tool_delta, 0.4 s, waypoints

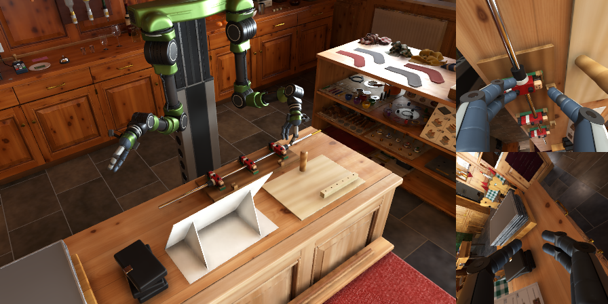R -500 823 1094, -51 58 -63, -19 64 74, 32, tips 0 -25 146, 12 24 147, -12 24 146. L 244 994 1478, -25 94 -22, 31 -13 -94, 49, tips 0 34 146, 12 -33 146, -12 -32 146. Base. Camera 1967, -3 58 81, 100 6 0

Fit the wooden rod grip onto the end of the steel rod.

R500500500500500500499t500500500i500500500m500500500 L478548488486571520501t500500499i500500500m500500500 B500500500
